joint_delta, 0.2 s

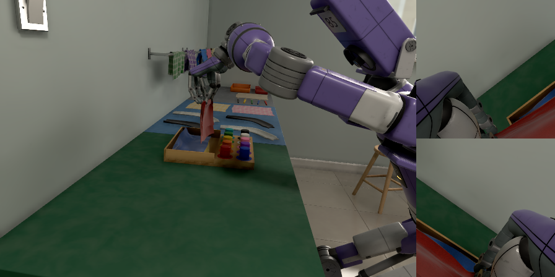R joints 138 60 -79 90 80 -75 29, 628 -299 193, 1 6 -100, 100 6 2, 0, tips 16 34 123, 21 44 124, 5 42 123, -13 47 122. L joints 143 0 -81 69 65 -92 65, 623 -94 216, 2 7 -100, -100 0 -2, 0, tips 16 -31 124, 21 -44 123, 4 -43 123, -13 -47 122. Torso joints 238. Base. Camera 467 855 385, 12 -95 -29, -99 -14 6

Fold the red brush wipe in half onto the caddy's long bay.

R496522507479518505457500t505537481i497479488m501492495r500500500 L526451467443531520508500t504461481i497521488m501508495r500500500 T499 B500500500
